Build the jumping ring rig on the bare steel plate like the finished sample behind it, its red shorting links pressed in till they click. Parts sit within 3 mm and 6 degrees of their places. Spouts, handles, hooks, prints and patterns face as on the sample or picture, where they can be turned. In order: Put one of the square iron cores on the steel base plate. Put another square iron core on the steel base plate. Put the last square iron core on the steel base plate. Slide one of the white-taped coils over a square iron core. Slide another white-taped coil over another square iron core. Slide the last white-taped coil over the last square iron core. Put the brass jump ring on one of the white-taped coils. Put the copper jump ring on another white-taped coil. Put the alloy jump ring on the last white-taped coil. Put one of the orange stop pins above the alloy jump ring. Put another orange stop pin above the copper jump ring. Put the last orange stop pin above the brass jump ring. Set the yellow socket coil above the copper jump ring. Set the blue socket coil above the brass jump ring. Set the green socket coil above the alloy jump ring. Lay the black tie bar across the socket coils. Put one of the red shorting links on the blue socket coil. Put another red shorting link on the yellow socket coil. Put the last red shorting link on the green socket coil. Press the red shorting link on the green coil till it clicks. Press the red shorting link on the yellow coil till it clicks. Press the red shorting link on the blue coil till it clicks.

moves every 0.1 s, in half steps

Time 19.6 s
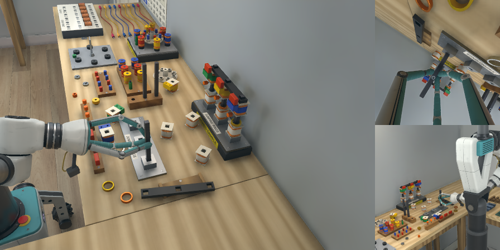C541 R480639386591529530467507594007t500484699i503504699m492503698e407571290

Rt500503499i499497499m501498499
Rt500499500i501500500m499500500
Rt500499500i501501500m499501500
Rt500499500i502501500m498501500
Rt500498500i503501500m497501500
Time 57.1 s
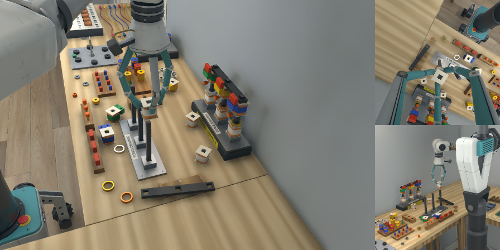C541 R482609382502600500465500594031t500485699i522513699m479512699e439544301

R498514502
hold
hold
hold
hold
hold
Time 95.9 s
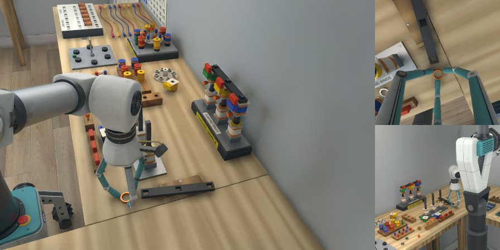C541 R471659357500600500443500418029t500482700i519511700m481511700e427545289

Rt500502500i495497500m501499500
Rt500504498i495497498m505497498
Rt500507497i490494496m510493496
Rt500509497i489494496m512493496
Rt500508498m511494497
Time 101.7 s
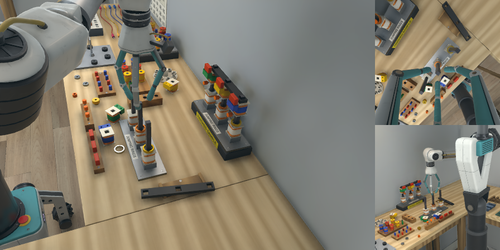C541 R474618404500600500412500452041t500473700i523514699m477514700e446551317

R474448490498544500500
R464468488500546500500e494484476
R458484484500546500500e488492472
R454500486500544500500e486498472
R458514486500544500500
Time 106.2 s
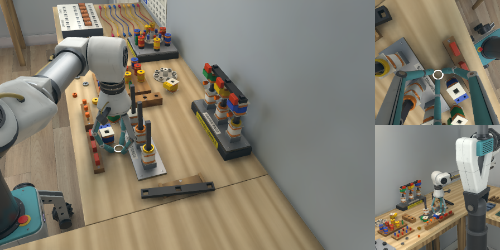C541 R459660398500600500422500563025t500483699i517510699m483510699e433569313

R496456500500494500500
R498420500500486498500
R498396500500478498500
R498380502500474500500
R498376504500472500500
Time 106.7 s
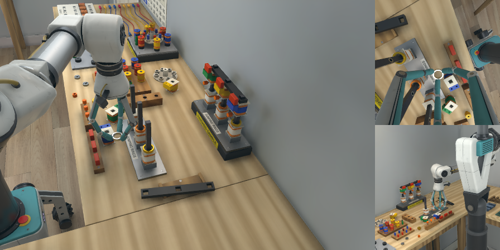C541 R459644398501600500416501554025t500483699i517510699m484510699e435563310

R502376516500468500500i490495497m509495497
R506382528500466500500
R514396554498464500500
R520414576498462500500
R528436596498464500500
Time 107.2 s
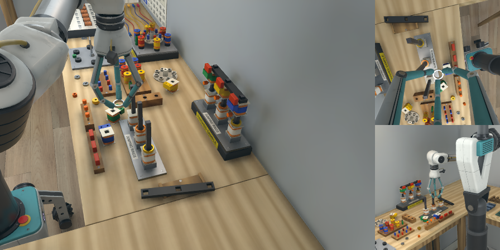C541 R462621405501600500405501532025t500483699i517510699m484510699e443556316

R530456602500468500500
R526478588500474500500
R518496566500478500500
R508502536500486500500
R502502516
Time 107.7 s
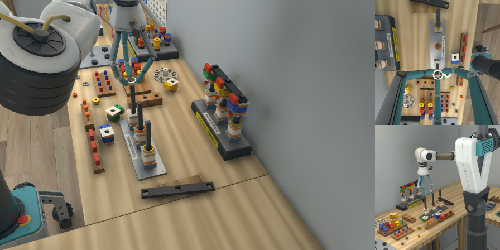C541 R467616422501600500401501513025t500483699i517510699m484510699e450557333

hold
hold
R498498500500500498500i489496497m510495497
hold
hold
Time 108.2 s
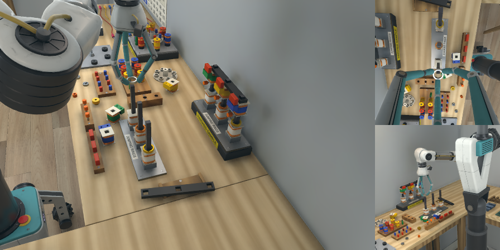C541 R467616423501600500401501512025t500483699i517511699m483510699e450557333

hold
R498508502
R498518502498500502500
R498532500
R498544500t500506499i490494497
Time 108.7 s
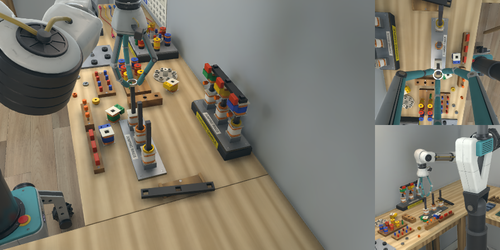C541 R467619423501600499401501512025t500483699i517511699m483510699e450558334

R496562500
R496578502
R498588502
R496590502
R496576500
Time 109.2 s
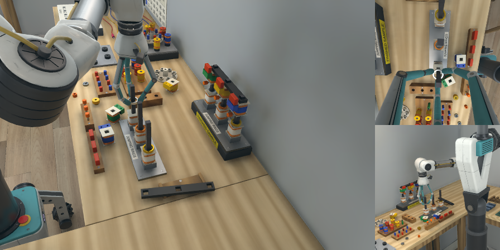C541 R467635423500600499401500512025t500483699i517511699m483510699e446564334

R496556500t500505499i492496498m508496498
R498530500t500502499i497499499m503499499
Rt500499500i501500500m499500500
Rt500499500i501501500m499501500
Rt500498500i501501500m499501500
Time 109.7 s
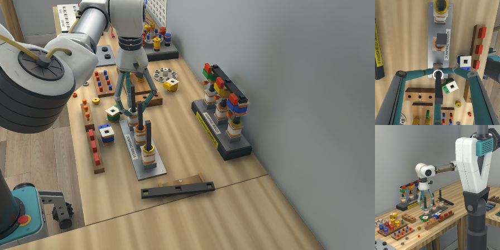C541 R467643422500600499401500512028t500482699i518511699m482511699e445566334

Rt500497500i502501500m498501500
Rt500493500i505502500m495502500
Rt500494500i504502500
Rt500496500i502501500
hold
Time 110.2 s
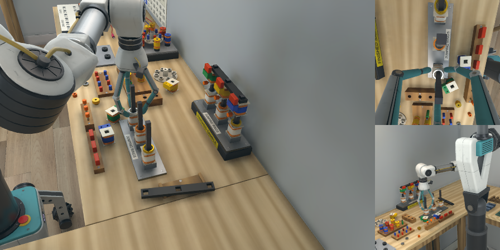C541 R467643422500600499401500512041t500474699i523514699m477514699e445566334

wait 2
R498476500
R498452500
R498418502
R496396502
R496380502500502500500
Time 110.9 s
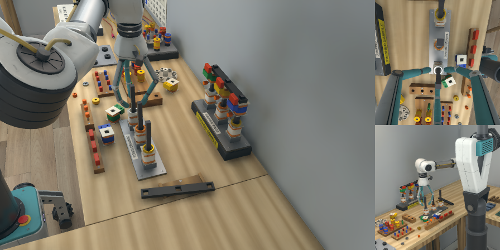C541 R467632422501600500401501512041t500474699i523514699m477514699e447563334

R490380502
R464412512
R434452522
R408500534500502502500
R398530538
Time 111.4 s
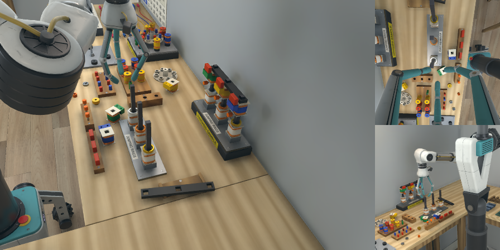C541 R459616425501600500401501513041t500474699i523514699m477514699e449559336

R394550538
R392556538500502500500t500503500i498498500m502499500
R392556538t500505500i496497500m504498500
R394558538t500505500m504498500
R404566534t500504500i496498500m504498500
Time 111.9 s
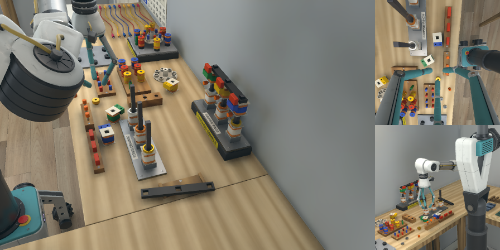C541 R437628433501600500401501514032t500478699i519511699m480512699e445570344

R420576528500502500500t500502499i497498499m503498499
R448570518t500507498i492495498m508495498
R472558510t500501500i499500500m501499500
R490534504502500500500t500503499i496498499m504498499
R498516502t500497501i503502501m497502501
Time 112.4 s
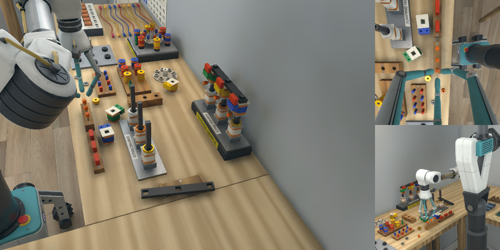C541 R426642437500600500401500515020t500483698i514508698m486508698e439577348

hold
R498500500
hold
hold
hold
R498512500
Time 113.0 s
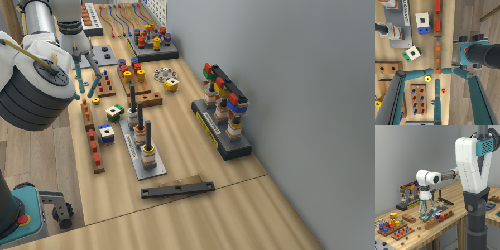C541 R426642437500600500401500515025t500481699i516509699m483510699e439577347

R498526500
R496536500
R496532500
R496520502500500500500
hold
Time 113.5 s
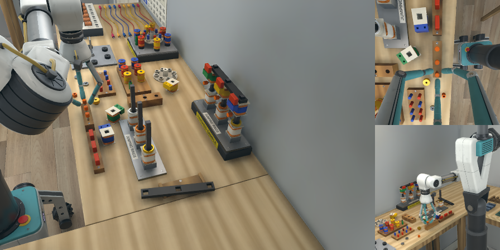C541 R426649437500600500401500515025t500481699i516509699m483510699e438579346

hold
Rt500502500i499499500m501499500
Rt500504500i497498500m503498500
Rt500504500
Rt500504500i497498500m503498500
Rt500504500i497498500m503498500
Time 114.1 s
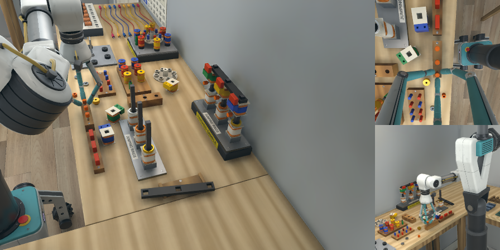C541 R426649437500600500401500515017t500486699i513507699m487508699e438579347

Rt500504500i497498500m503498500
Rt500504500i497498500m503498500
Rt500504500i497498500m503498500
Rt500499500i500501500m499500500
Rt500503498i495497498m505497498
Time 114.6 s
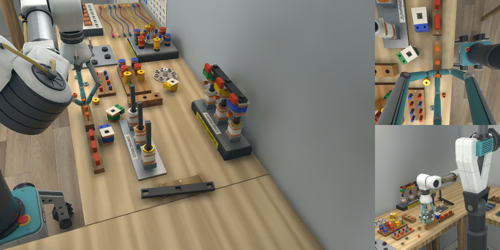C541 R426649437500600500401500515011t500490700i510506700m489506699e438579347

Rt500508497i490494496m510494496
hold
hold
Rt500506498
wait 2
R498480500
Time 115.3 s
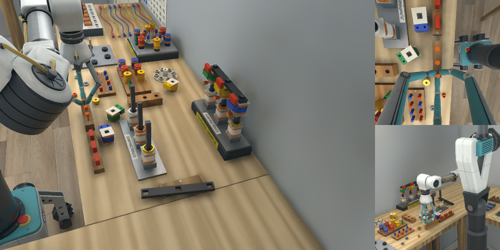C541 R426649437500600500401500515008t500491699i509505699m490505699e438579347

R498462500
R498446500500500498500
R500448498500498494500
R504462492506494484500
R508478482510490472500
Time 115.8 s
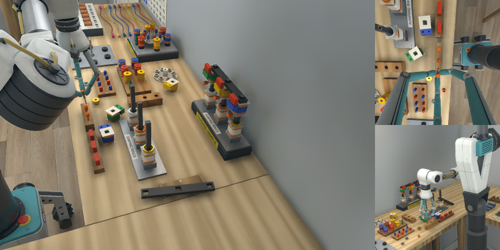C541 R427640436505600502401505513008t500491699i509505699m490505699e440577346

R512490476512488462500
R512496474512486458500
R512498476512486458500
R512500476512486458500i490496496
R512500476512486456500
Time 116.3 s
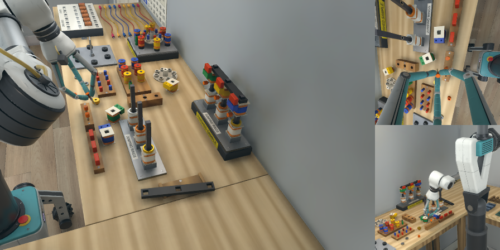C541 R432639432534593513406533505008t500491699i509506699m490505699e438577338

R512500474510486456500
R512500476508486456500
R514500476508488456500
R514502478508488456500
R514502476508488454500
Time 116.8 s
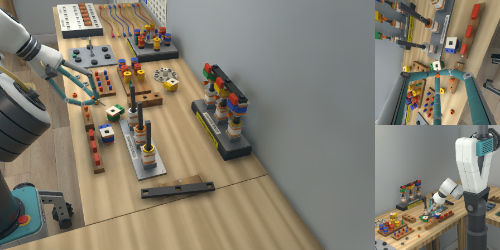C541 R438638427560577523421561500008t500491699i509506699m490505699e434578331

R514502476506488454500
R516502476506490454500
R516502478506492454500
R516504476504492454500e492502486
R516504476504492454500e494502492
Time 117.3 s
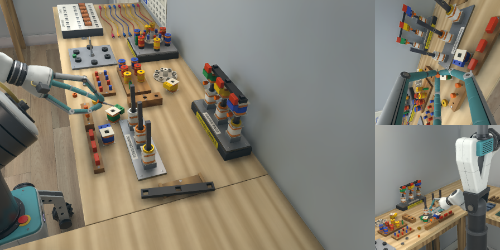C541 R443638422580552531446584498008t500491699i509506699m490505699e431580326

R518504476504492454500e492502494
R520504478504494454500e482510486
R522504476504494454500i491495497m510496496e474516482
R524504478502496454500e474520488
R522506482502496454500e472522494
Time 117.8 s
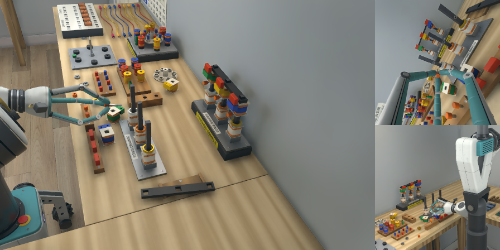C541 R449637417591522536477597498008t500491699i509506699m490506699e427582325

R520506490502498454500e468528502
R514506496502498458500e464530504
R508504500502500470500e470524500
Re478514492
R500498500500500496500
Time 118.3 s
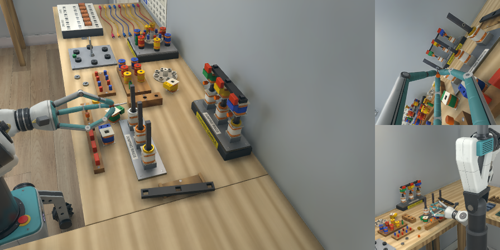C541 R452637416593500536500600500008t500491699i509506699m490506699e421588325

hold
hold
hold
hold
R500496502498500502500
R502494504498500506500
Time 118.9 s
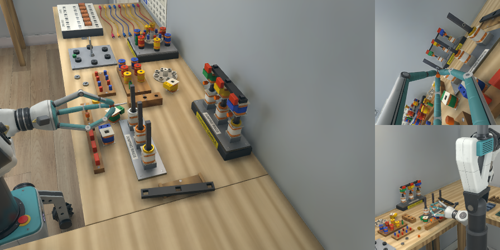C541 R452636416593501537499600499008t500491699i509506699m490506699e420588325

R506492506496500508500
R508492506496500508500
R510494506498498506500
R510496506
R510496506500500502500i490495496m509494497
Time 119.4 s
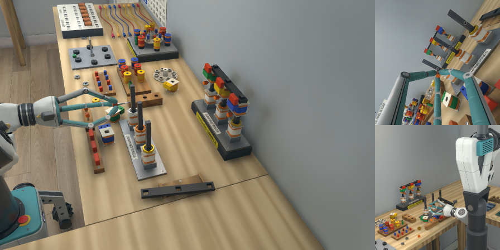C541 R454636418593506537495600498008t500491699i509506699m490506699e422586323

R510498506
R510498506
R510498506
R510498506
R510498506
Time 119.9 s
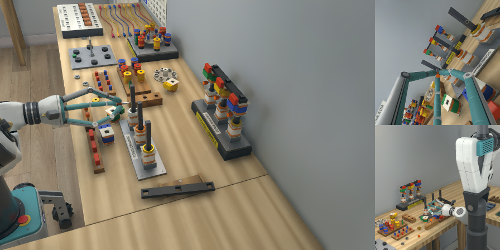C541 R457636419593507537494600497008t500491699i509505699m490505699e423586324

R512498506
R512496506
R512496506
R510498506
R508498506
